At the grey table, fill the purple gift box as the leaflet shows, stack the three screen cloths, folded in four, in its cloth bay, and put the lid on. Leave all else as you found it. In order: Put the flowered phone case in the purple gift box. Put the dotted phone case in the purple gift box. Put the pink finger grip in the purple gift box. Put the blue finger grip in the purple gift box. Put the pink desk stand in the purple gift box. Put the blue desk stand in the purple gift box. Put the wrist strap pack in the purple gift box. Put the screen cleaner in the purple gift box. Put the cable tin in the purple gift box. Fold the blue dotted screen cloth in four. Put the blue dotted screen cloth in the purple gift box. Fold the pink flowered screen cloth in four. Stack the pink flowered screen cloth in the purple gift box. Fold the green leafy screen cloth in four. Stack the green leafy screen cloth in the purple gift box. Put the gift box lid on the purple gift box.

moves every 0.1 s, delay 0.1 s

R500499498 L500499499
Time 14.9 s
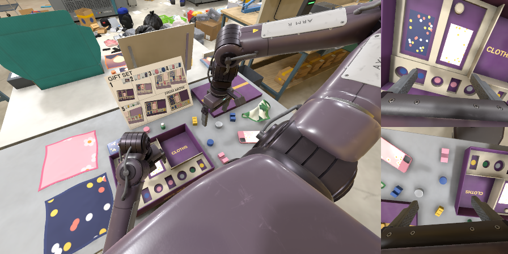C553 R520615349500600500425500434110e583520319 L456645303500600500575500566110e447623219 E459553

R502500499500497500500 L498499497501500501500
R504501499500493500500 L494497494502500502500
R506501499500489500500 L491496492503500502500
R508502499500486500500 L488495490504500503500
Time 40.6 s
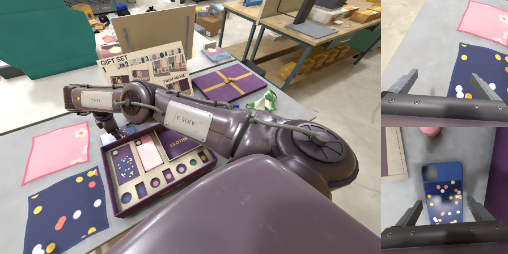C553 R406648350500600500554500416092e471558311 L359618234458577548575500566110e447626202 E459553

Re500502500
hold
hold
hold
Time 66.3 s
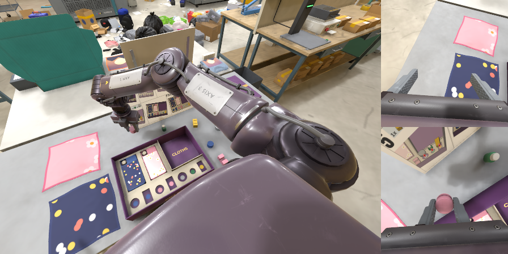C553 R423650356500600501600500496034e488550331 L360618234458577548575500566110e447626202 E459553

R524497460499491500500
R525499459499491499500
R525500459500491499500
R524499459500490500500
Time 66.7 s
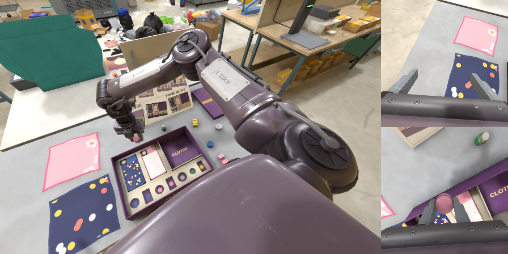C553 R433648340500600501600500509034e499545338 L359618234458577548575500566110e446626202 E459553

R525499460499490500500
R525499461499491499500e508494503
R524499460499491500500
R524499460500491500500
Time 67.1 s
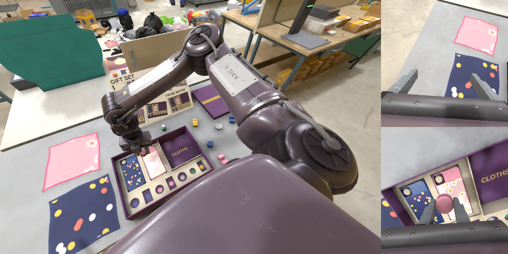C553 R443648322500600501597500524034e505542341 L359618234458577548575500566110e446626202 E459553

R525499460500491500500
R525499460500491499500
R524500460499491499500
R523501462499491500500e493501497
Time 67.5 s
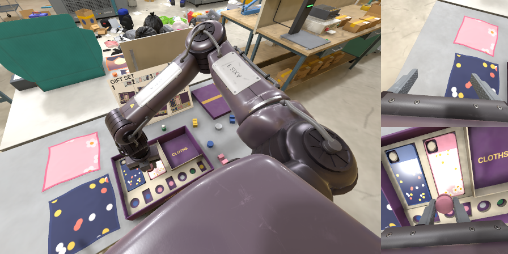C553 R454647304500600501593499537034e506542341 L359618235458577548575500566110e446626202 E459553

R521505466500491500500e488502495
R514514477500494500500
R508522489
R504522496
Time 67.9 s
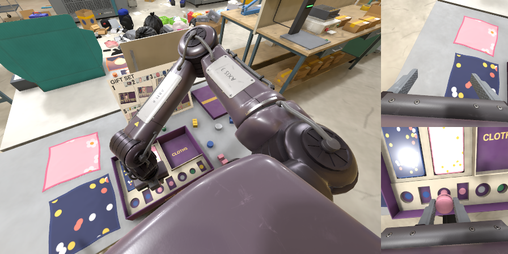C553 R461649291500600501588500548034e502544340 L359618235458577548575500566110e446626202 E459553

R501518499
R501510500
hold
R501499500
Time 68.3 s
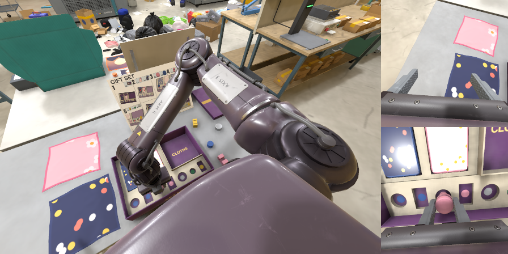C553 R463659289500600500587499548034e500550339 L359618235458577548575500566110e446626202 E459553

hold
hold
hold
R500500501
